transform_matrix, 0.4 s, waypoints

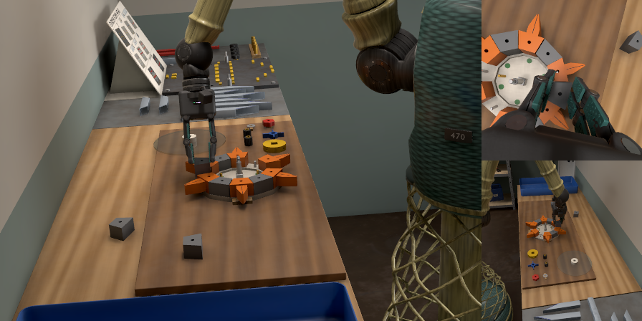R 465 -501 98, 30 23 -92, 61 -79 0, 34. Camera 1712 524 704, -75 -55 -36, -57 82 -6
matrix: 0.732 0.611 0.301 0.465 0.565 -0.791 0.233 -0.501 0.380 -0.001 -0.925 0.098; gripper: 0.034

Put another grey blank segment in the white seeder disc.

matrix: 0.732 0.611 0.301 0.463 0.565 -0.792 0.233 -0.500 0.380 0.000 -0.925 0.089; gripper: 0.024
